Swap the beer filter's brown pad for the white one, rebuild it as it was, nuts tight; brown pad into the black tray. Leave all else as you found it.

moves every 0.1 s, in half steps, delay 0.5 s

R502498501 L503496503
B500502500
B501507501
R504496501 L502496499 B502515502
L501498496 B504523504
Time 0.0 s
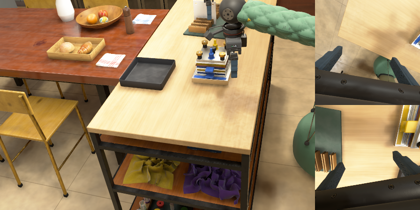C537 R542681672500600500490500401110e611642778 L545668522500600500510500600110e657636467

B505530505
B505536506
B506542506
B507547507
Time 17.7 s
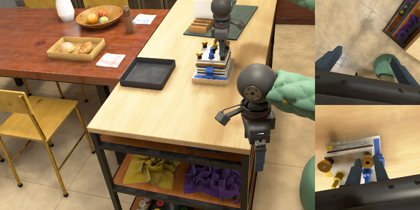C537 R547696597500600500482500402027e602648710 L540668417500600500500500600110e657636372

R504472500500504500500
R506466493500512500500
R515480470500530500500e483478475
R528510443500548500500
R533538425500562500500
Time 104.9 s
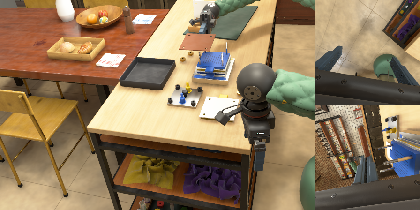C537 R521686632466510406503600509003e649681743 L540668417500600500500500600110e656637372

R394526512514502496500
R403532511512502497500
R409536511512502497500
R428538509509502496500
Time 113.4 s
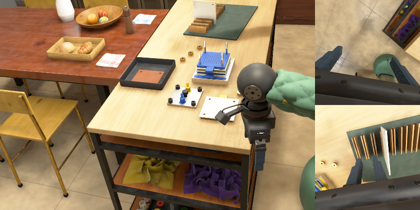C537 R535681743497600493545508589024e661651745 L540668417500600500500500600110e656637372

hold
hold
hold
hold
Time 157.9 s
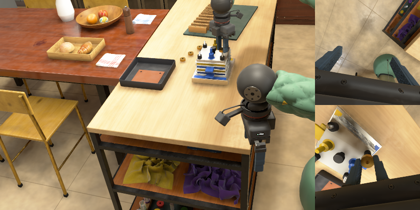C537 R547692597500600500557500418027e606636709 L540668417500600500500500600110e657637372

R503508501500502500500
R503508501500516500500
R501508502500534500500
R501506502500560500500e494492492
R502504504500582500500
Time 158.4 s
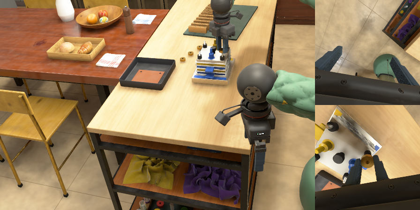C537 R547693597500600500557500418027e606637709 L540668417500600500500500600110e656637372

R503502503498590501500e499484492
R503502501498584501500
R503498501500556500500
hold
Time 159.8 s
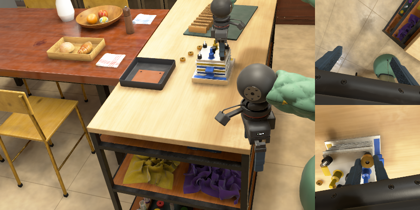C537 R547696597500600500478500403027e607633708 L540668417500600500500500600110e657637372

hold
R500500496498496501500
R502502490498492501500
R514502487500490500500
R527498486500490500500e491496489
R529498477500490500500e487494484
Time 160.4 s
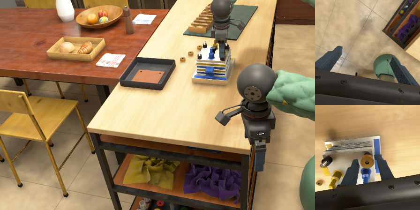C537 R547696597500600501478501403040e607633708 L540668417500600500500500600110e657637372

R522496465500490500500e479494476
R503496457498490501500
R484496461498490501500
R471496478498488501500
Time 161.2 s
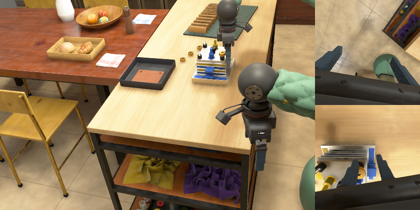C537 R551697587501600501490501401040e602632702 L540668416500600500500500600110e657637372

R487496536503490501500e503506507
R502496540503490501500e511506515
R516496537500490500500e512510517
R533496527502490499500e512508517
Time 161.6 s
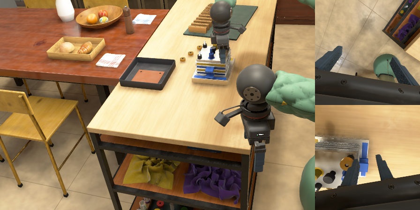C537 R544697586500600499498499400038e599633700 L540668417500600500500500600110e656637372

R544496516502490499500e509504511
R543496503502492499500
R538498497499492498500
R533498486499490498500
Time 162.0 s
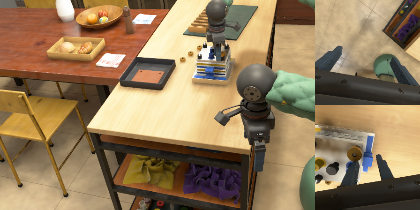C537 R542697593499600499505499400040e603635705 L540668417500600500500500600110e657637372

R528498473499490498500
R514498461500490500500
R495498459498488501500
R478498468498488501500
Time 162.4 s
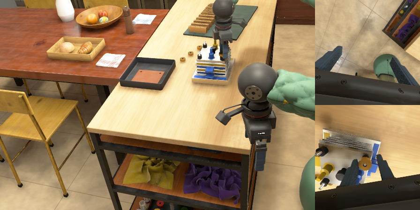C537 R550697595499600500512500401042e606635708 L540668417500600500500500600110e657637372

R467498484496488502500e476504475
R462496497498490501500e481504482
R466496506499490503500e485506485
R472496516499490503500e491510495
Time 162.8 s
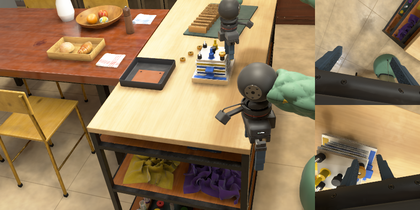C537 R554697589501600501518501402040e603634704 L540668417500600500500500600110e656637372

R478496531501490502500e500510504
R491496541503490501500
R505496543503490501500
R524496536502490499500
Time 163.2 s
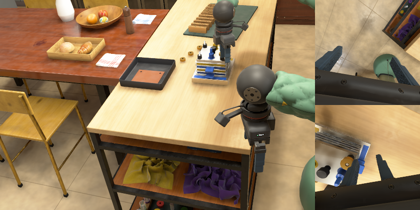C537 R547697586501600500525499403038e599634701 L540668417500600500500500600110e656637372

R538496527502492499500
R541496515500492500500
R538498508500490500500
R534500494501490497500e497498497
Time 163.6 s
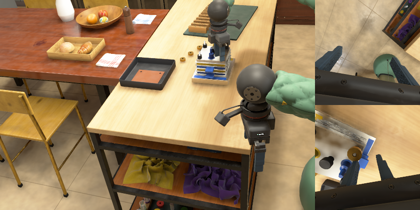C537 R543697592499600500533500406040e602636705 L540668417500600500500500600110e657637372

R531500480499490498500
R523498466497490499500
R506498458497490499500
R486498458498490501500
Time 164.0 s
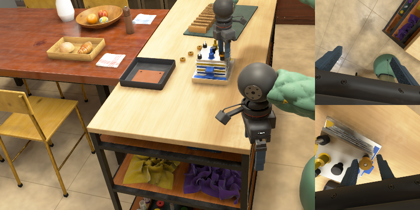C537 R551697596499600500539500408042e607637710 L540668417500600500500500600110e657637372

R466498462498488501500
R454498478499488503500e468502466
R452498499499490503500e480504478
R462496527498490501500e496510500
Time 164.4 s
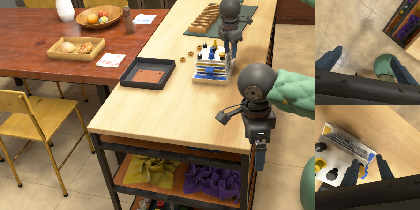C537 R556697591501600501545500411040e604636707 L540668417500600500500500600110e657637372

R477496547498490501500
R501496554501490502500
R522498547501490502500
R521498530
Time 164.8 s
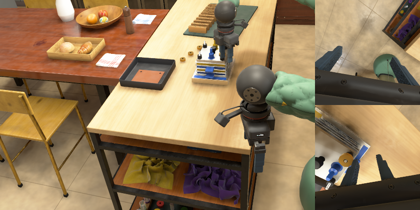C537 R548697585500600501551500414040e599636702 L540668417500600500500500600110e656637372

hold
R503498501
hold
R502498504500500500460
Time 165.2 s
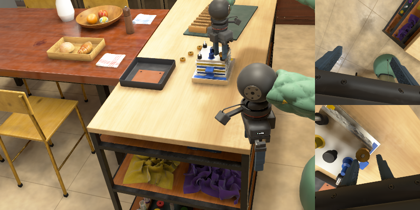C537 R545697594500600500557500418040e602638706 L540668417500600500500500600110e657637372

hold
hold
hold
R501496502
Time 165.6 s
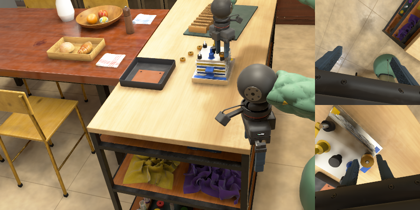C537 R547697597500600500558500419040e605639709 L540668417500600500500500600110e657637372

hold
R501496502500508500500
R501496502500546500500e496490491
R501496502500586500500
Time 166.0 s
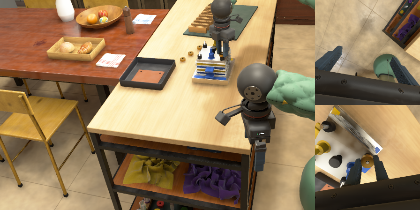C537 R547697597500600500558500419027e605639709 L540668417500600500500500600110e657637372

R501496502500594500500e498482490
R501496502500578500500
R501496502500556500500
R501496502500536500500
R501496502500526500500e494492492
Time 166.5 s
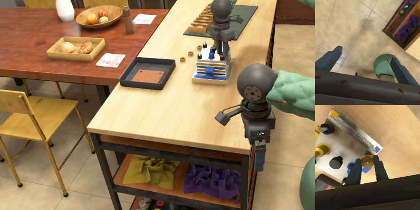C537 R547697597500600500539500408027e606637709 L540668417500600500500500600110e656637372

R501496502500524500500
R501496502500524500500
R501496502500526500500
R501496502500542500500
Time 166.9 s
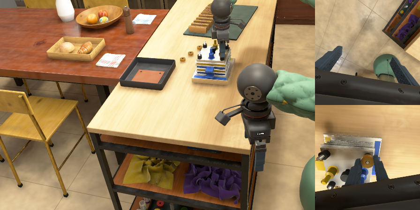C537 R547697597500600500490500401027e606635708 L540668417500600500500500600110e656637372

R501496502500560500500e498484490
R501496502500570500500
R501496502501568502500
R503498501500478500500e490510496
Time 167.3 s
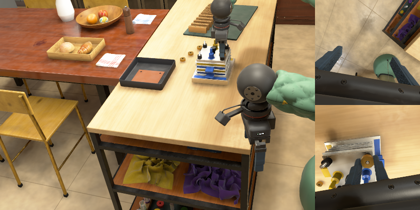C537 R547697597500600500472500404027e607633708 L540668417500600500500500600110e656637372

hold
hold
hold
hold
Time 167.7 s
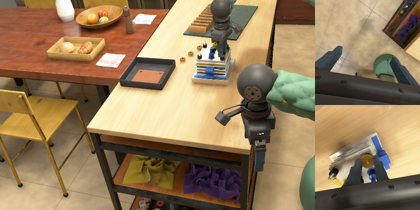C537 R547697597501600500435501424027e607630707 L540668417500600500500500600110e657637372

R503498501500498500515
hold
hold
hold
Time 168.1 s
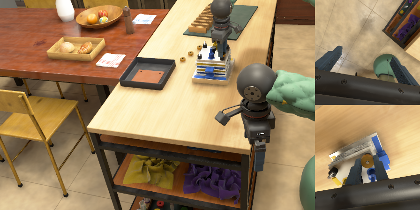C537 R547697597500600500447501415027e607631707 L540668417500600500500500600110e657637372

R502494504
R502490504
R502480504
R502466504
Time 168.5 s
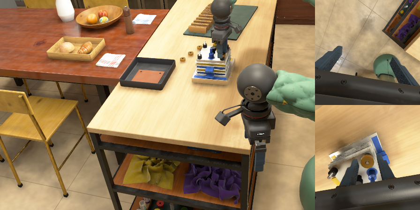C537 R547697596500600501448501415042e607631707 L540668417500600500500500600110e657637372

R494452518
R481446543498498501500e515494511
R469452570e525500524
R459472592e526514530
R454494602e522526532
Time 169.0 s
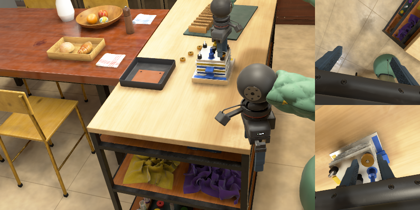C537 R547695597500600501448501414042e607631708 L540668417500600500500500600110e657637372

R453508603500498500500e519530529
R451516604e518532527
R452526601e512536523
R454534600e511534521
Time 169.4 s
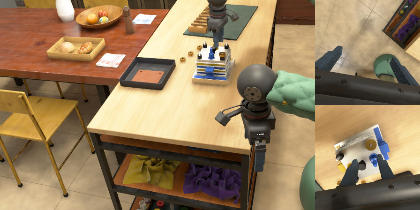C537 R542685607500600500449500414042e614630714 L540668417500600500500500600110e656637372

R456540597501498502500e508532518
R457550594e504534516
R458560590e501536513
R463568581e497534508
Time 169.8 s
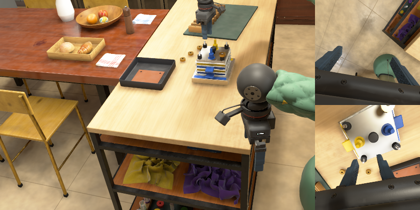C537 R531687629501600499450500414042e620637721 L540668417500600500500500600110e657637372

R469572565501498502500
R479570548
R489564531
R494548518
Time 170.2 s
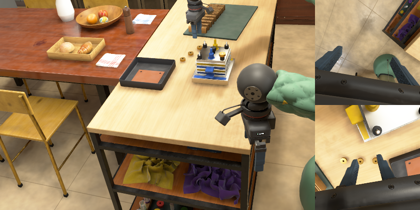C537 R521697649500600499451500413042e623644726 L540668417500600500500500600110e657637372

R499532507
R501516502
hold
hold
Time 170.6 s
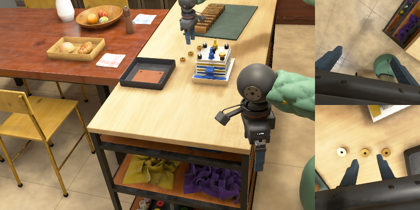C537 R516711661500600500451500413042e624649727 L540668417500600500500500600110e657637372

R501496502
hold
R503502501
R503512501
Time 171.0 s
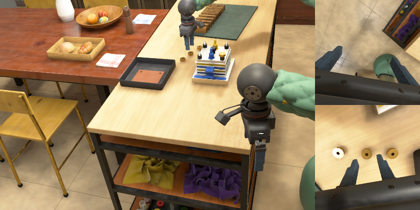C537 R515719663500600500451500413042e623653728 L540668417500600500500500600110e657637372

R503524503
R503534503e486510493
R503536503e486510493
R503528501e483506490
R503516501e485504491
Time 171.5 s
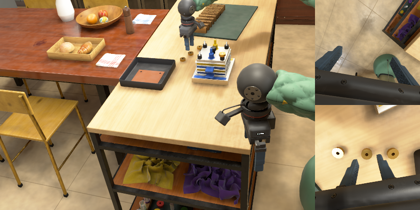C537 R515720663500600500451500413042e623653728 L540668417500600500500500600110e657637372

R503504501500500500500e485504491
Re489508494
hold
hold
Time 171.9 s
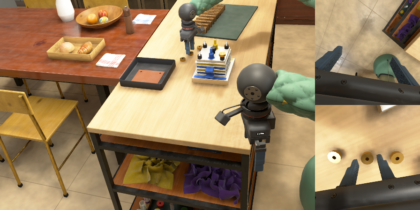C537 R515727663500600500451500413042e623655728 L540668417500600500500500600110e657637372

R502498499500500500460
R502498499500500500460
R503498501500500500460
R501496502500500500462
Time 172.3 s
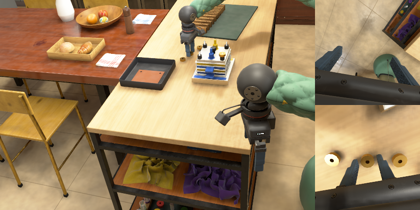C537 R515729663500600500451500413042e623655728 L540668417500600500500500600110e657637372

hold
hold
R503498501
hold
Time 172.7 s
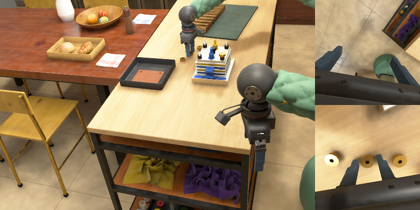C537 R515729663500600500451500413030e623655728 L540668417500600500500500600110e657637372

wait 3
R503492501
R502484499500498500500
R504468494500492500500
R504454485500486500500
R507440465500476500500
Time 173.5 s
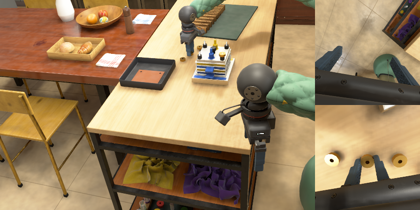C537 R515729663500600500451500413029e623655728 L540668417500600500500500600110e657637372

R510430441500468500500e471470473
R513428423500462500500e467466468
R514432411500458500500e460468463
R515436407500456500500e456470458
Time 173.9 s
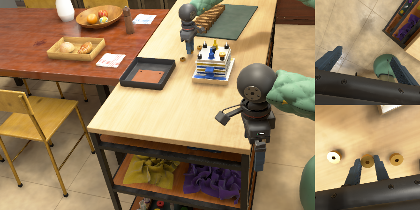C537 R515723662500600500456500410029e623654728 L540668417500600500500500600110e657637372

R515438402499456498500e452472453
R514442401499456498500e451474451
R515446398498456501500e449474448
R516452404498460501500e451476447
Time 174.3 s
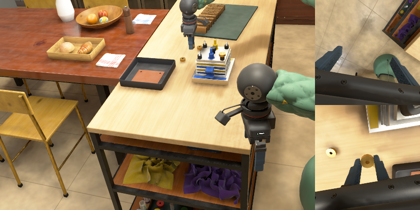C537 R517709646500600500482500402029e618647723 L540668417500600500500500600110e657637372

R514460411500462500500e454480448
R512472427500468500500e459488454
R510482441498476501500e466492462
R507494465498484501500
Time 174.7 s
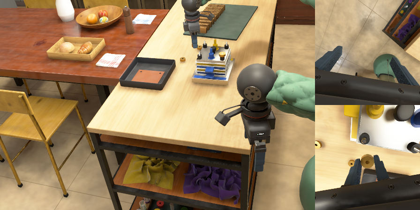C537 R520697625500600500514500401029e610640714 L540668417500600500500500600110e657637372

R505500481500490500500
R503502492
hold
hold
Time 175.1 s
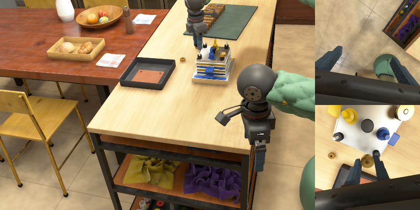C537 R522691608500600500537500407029e603636706 L540668417500600500500500600110e657637372

hold
R503498503
R503504503
R502508504
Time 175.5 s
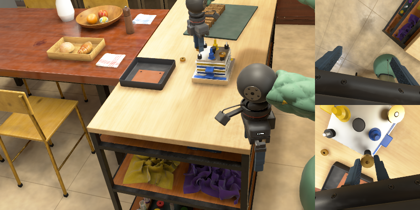C537 R522692605500600500541500409029e602636704 L540668417500600500500500600110e657637372

R501508502
R501506502498508501500
R503508501500524500500
R503506503500548500500
R503504501500572500500e493492490
R503502501500588500500
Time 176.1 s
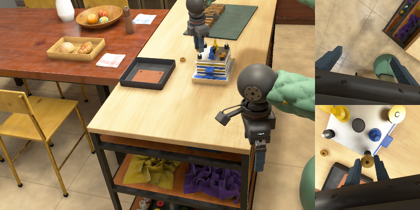C537 R523693606500600500541500409029e602637705 L540668417500600500500500600110e657637372

R503502501500592500500e495486487
R503502501498572501500
R503498501498536501500
hold
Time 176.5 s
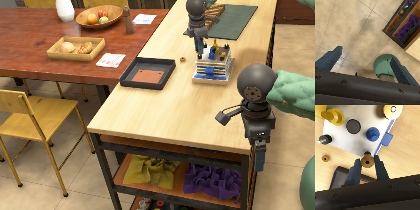C537 R523695605500600500517500401029e602636705 L540668417500600500500500600110e657637372

hold
R503498501500500500511
hold
hold
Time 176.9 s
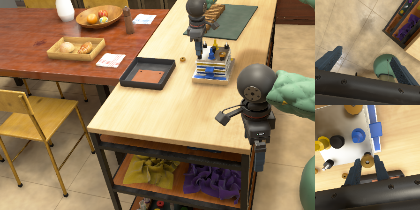C537 R522696606500600500461500408029e603633704 L540668417500600500500500600110e657637372

hold
hold
hold
hold
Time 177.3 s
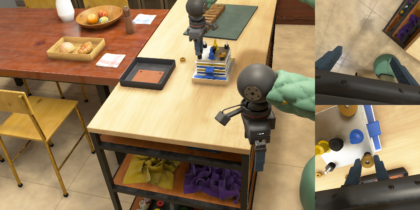C537 R522696605500600500460501409040e602633704 L540668417500600500500500600110e657637372

R500498496500496500500
R500500489500492500500
R511502485500490500500
R525500483498490501500
R523500473498490501500e487498484
R511498465498490501500e477496471
R496498460498490501500e472496466
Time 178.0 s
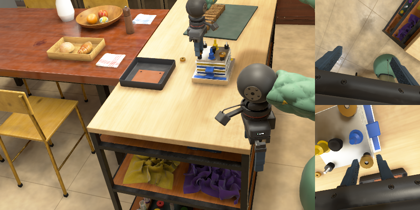C537 R522696604500600500462500407041e602634703 L540668417500600500500500600110e657637372

R479496466498490501500e470502465
R467498484499490503500
R462496503499488503500
R467496514499488503500
